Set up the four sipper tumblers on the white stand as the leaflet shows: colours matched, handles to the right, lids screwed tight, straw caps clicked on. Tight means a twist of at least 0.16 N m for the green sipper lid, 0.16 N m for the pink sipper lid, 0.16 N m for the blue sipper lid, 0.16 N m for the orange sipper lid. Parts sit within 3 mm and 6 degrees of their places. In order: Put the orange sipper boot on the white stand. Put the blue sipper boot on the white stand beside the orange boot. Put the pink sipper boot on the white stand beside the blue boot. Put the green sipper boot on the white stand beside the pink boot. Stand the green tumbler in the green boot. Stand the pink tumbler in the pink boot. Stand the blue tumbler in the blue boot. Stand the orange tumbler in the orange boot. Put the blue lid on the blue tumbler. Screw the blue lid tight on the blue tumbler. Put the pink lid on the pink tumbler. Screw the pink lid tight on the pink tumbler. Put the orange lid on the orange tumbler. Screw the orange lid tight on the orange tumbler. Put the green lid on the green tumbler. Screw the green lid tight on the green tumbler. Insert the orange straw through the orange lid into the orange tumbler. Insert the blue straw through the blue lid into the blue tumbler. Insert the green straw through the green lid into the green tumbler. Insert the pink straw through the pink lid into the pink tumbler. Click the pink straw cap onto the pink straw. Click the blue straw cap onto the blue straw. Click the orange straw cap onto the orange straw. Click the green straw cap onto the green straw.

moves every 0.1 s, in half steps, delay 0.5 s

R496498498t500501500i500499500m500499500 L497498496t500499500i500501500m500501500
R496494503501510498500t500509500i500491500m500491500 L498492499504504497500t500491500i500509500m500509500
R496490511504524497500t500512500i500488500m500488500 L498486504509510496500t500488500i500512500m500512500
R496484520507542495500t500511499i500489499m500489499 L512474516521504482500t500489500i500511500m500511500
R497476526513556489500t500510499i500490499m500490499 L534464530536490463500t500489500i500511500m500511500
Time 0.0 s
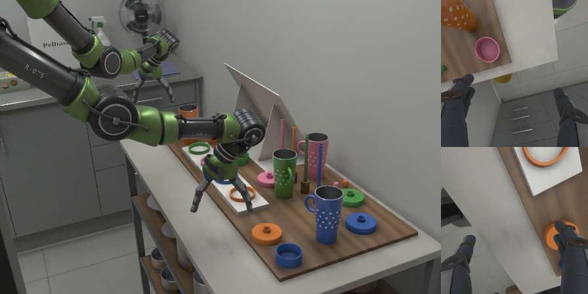C525 R493673528500600500600500504126t500425646i512574647m488574647e436591494 L426659701500600500400500496126t500575645i512426647m488426647e399599627

R501450532520564481500t500511500i500490500m500490500 L561442538545472443500t500489500i500511500m500511500
R502420533529568472500t500510501 L585418540546460425500t500496500i500503500m500503500
R508396507544552465500t500503500 L601396528537450415500t500484500i500512500m500512500
R511390463561526456500t500508500i500493500m500493500 L608384511523446408500t500498500i500501500m500501500
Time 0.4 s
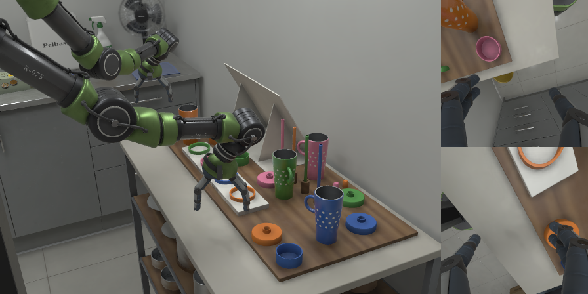C525 R493673529501600501600499497111t500435646i512563647m488563647e435592494 L427658702501600503400502499111t500565646i512437647m488437647e399600626

R501390419575508454500t500520499i500484500m500484500 L608382482506444405500t500485499i500512500m500512500
R483390390586506460500t500506500i500495500m500495500 L606384453487446404500t500504499i500498499m500498499
R450416379592516477500t500492500i500505500m500505500 L600398418468452409500
R418460380598530499500 L592418391450460416500i500495500m500495500
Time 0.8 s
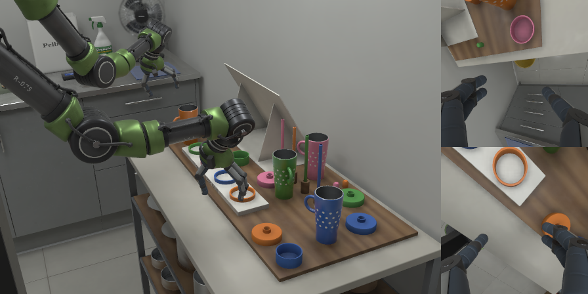C525 R494664535514599510592491461088t500447646i512553647m488553647e425601489 L438648709530591529407535488092t500555646i512446647m488446647e395605621

R423508387584532500500 L579446368437468431500
R457542392556530485500 L569474353428478444500i500499500m500499500
R496546411525522471500 L559500346425488461500
R519532433503514465500 L552524342424494477500
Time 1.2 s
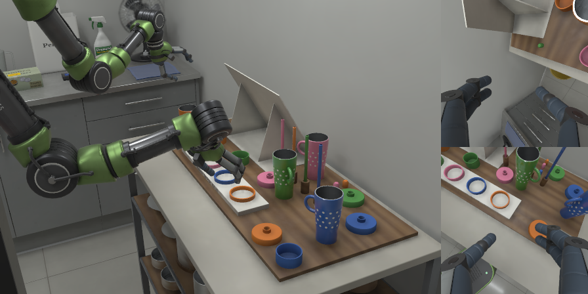C525 R495646524537581546585490448068t500458646i512543647m488543647e408613474 L457628707560565547445576464077t500547646i512453647m488453647e393608617

R522512460494506474500 L544548344427498492500
L542566348430500503500
R505500491 L544582358437500516500
L550596372443496526500
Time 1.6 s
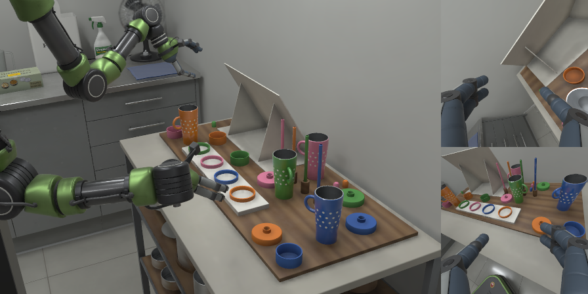C525 R485646506550554568575512436085t500448646i512550647m488550647e386619465 L471619685574554540485571431085t500552645i512449647m488449647e390611610

L561600397457490533500
L577594426472484539500
L579570456486482538500
L571544479495482529500
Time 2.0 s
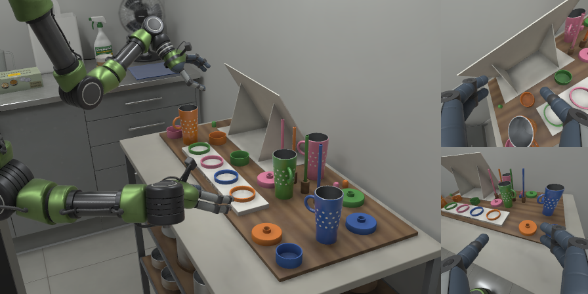C525 R488648499559547565574501433086t500448646i512550647m488550647e383620465 L479628660576562518491539408086t500552645i512449647m488449647e388614602

L547520494499486518500
L524506497
hold
hold
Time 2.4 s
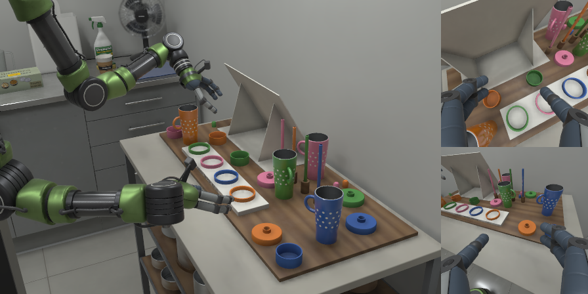C525 R488648499559547565574501432086t500448646i512550647m488550647e383620465 L490644643562578506492514401086t500552645i512449647m488449647e393614599

hold
hold
hold
hold
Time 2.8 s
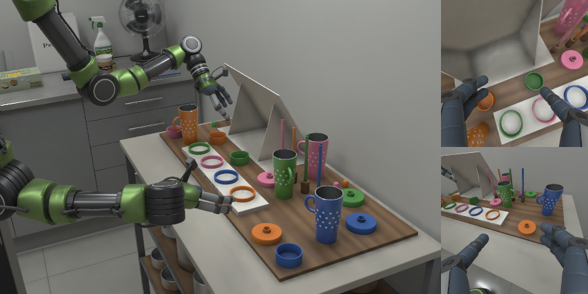C525 R489648499559547565574501432086t500448646i512550647m488550647e383620465 L498649642553585509498512401086t500552645i512449647m488449647e401611601

L496496498
hold
hold
hold
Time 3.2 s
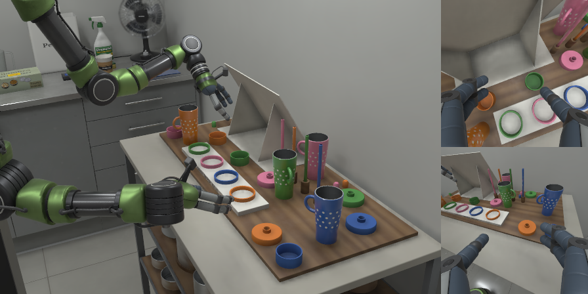C525 R488648499559547565574501432086t500448646i512550647m488550647e383620465 L498648642553584509498512401086t500552645i512449647m488449647e401611601

hold
L498498499
B503499505
B512495517
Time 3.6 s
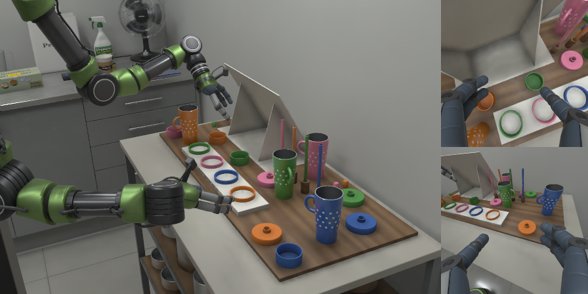C525 R488648499559547565574501432086t500448646i512550647m488550647e383620465 L498648642553584510498512401086t500552645i512449647m488449647e401611601

B524491534
R504502498500500500500 B534488549
B542486559
R508504498 B547484566
B548483568
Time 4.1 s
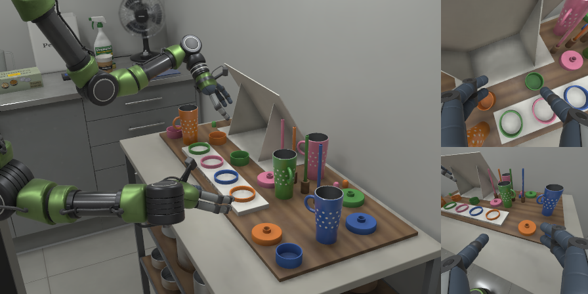C525 R489648500559547565574501433086t500448646i512550647m488550647e383620465 L497648642553584510499512401086t500552645i512449647m488449647e401611601

B545484564
B540487556
B531490545
B520493530
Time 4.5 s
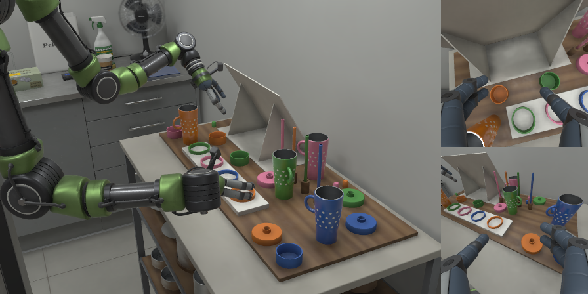C525 R503648514550547573582500443086t500448646i512550647m488550647e404620465 L493648657551584517512512401086t500552645i512449647m488449647e403611603

hold
hold
R493496495
hold
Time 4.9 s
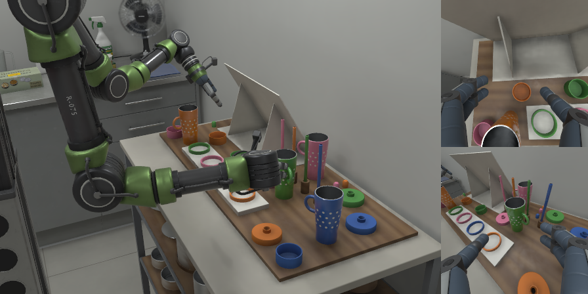C525 R523649538535547581592501460086t500448646i512550647m488550647e433620471 L486648676547585526530513405086t500552645i512449647m488449647e407611606

hold
hold
hold
hold
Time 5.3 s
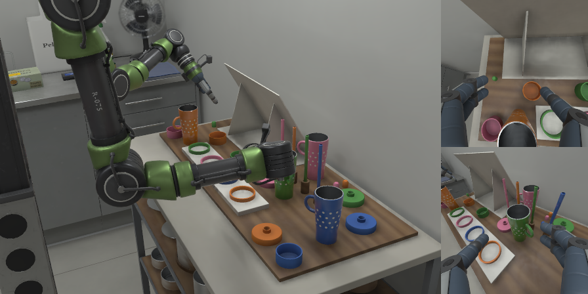C525 R526648546531547583594500465086t500448646i512550647m488550647e440620474 L482648682545584528535512407086t500552645i512449647m488449647e407611607

hold
hold
hold
hold
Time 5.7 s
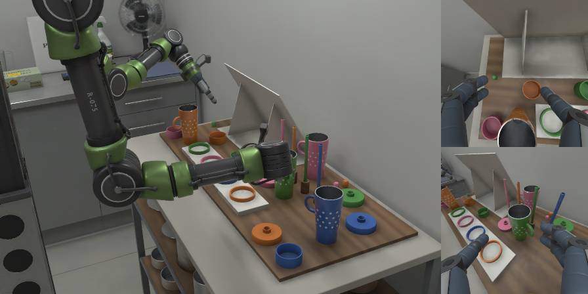C525 R526648545531547583594500465086t500448646i512550647m488550647e441620474 L481648681545584528535512407086t500552645i512449647m488449647e407611608

hold
R502506483497506505500 L504512492497498503500
R502514462489514512500 L507528484492494509500
R506528425478532523500 L514560470482488520500
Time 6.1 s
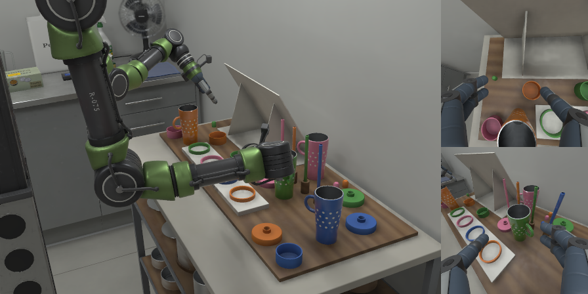C525 R526648545531547583594500465086t500448646i512550647m488550647e441620474 L482648681545584528535512407086t500552645i512449647m488449647e407611607

R512540395467546535500 L521586459474484529500
R515550374458560547500 L527608452467480535500
R518554368454568554500 L527612452465478536500
R518556368450572556500 L522594461473482530500
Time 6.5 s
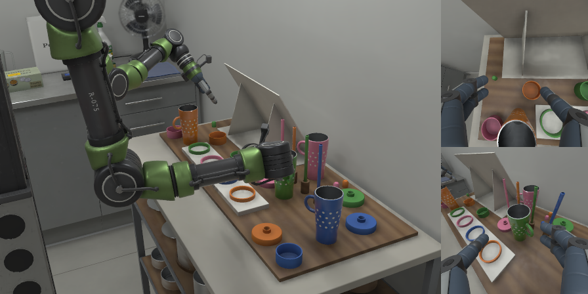C525 R526649545531548582593501464086t500448646i512550647m488550647e441620474 L482649681545585528535512407086t500552645i512449647m488449647e407611608

R520558370449572555500 L514566473481488521500
R520562370451570553500 L507536486
R519566375454564551500
R514562403463550540500 L497502497498500501500
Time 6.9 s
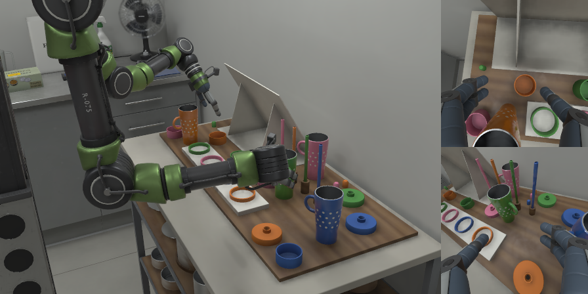C525 R528655530538566565582509443086t500448646i512550647m488550647e436620473 L485662676531593520542506409086t500552645i512449647m488449647e412609609

R511550434473536527500
R503532466
hold
R498504494
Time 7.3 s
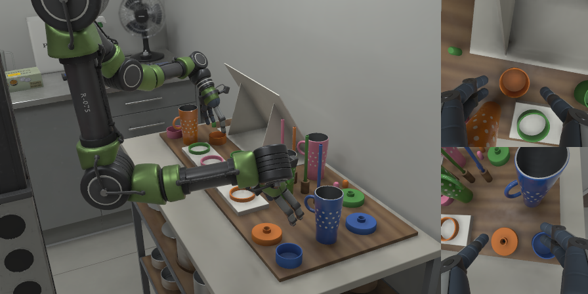C525 R532666507531591528549510413086t500448646i512550647m488550647e436620472 L488675670516598509549500413086t500552645i512449647m488449647e418605613

hold
hold
R499500498500500500500
L499504498
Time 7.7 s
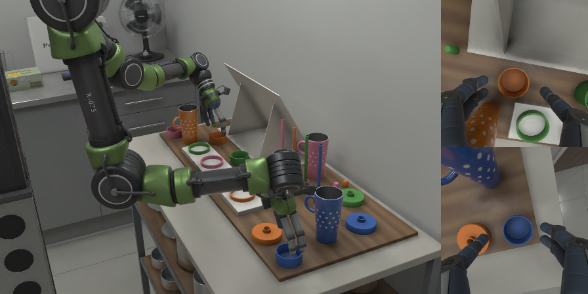C525 R534675494517598506526501403086t500448646i512550647m488550647e442619472 L488676670515599508549500413086t500552645i512449647m488449647e419605614

L499512498
L499524498t500494500i500505500m500505500
L499538498
L499544498t500494500i500505500m500505500
L499538498t500494500i500505500m500505500
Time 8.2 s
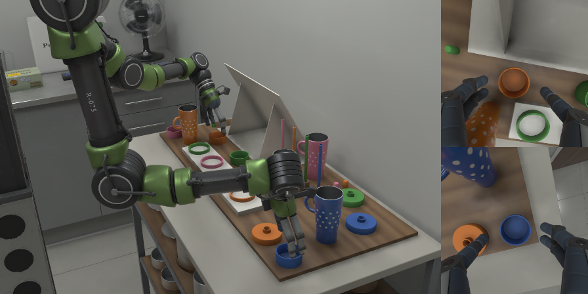C525 R534676493517598504525500403086t500448646i512550647m488550647e442619472 L488676670515599508549500413086t500552645i512449647m488449647e419605614

L499526498t500494500i500505500m500505500
L499514498t500495500i500505500m500505500
Lt500495500i500505500m500505500
Lt500495500i500505500m500505500
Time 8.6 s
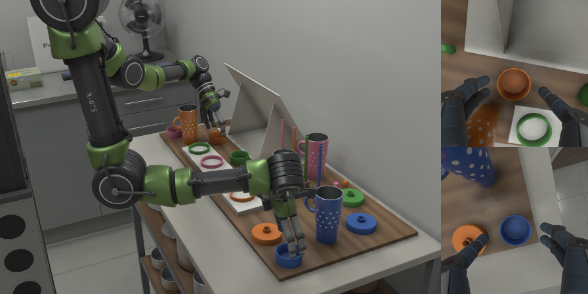C525 R534676493517599504525500403086t500448646i512550647m488550647e442619472 L488679670515599508549500413078t500548645i512452646m488452646e419604615

Lt500495500i500505500m500505500
L499498498t500500501i500501500m500505500
Lt500498500i500502500m500502500
Lt500492499i500505500m500504500
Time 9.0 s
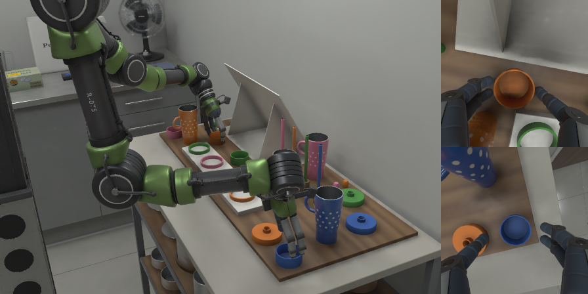C525 R534676493517599504525500403086t500448646i512550647m488550647e442619472 L488685670515599508549500413066t500541645i512458646m488458646e421602616

Lt500487498i500508499m500507499
Lt500488498i500508499m500508499
L499496498t500488498i500510499m500510499
L498484494
L500470484
L506456451503500497500
L513450412505498493500
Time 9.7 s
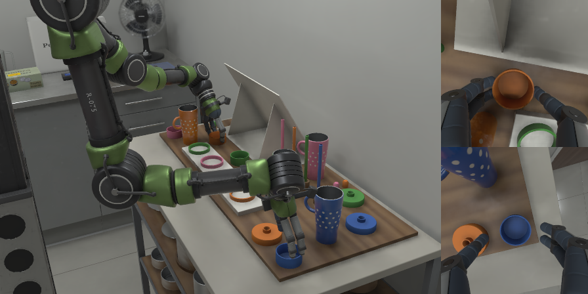C525 R534676493517599504525500403086t500448646i512550647m488550647e442619472 L488685670515599508549500413058t500536645i512461647m488462647e421602616

L519452375510496487500
L523460354512494483500
L525470342511494478500
R499498498 L526478339508492478500
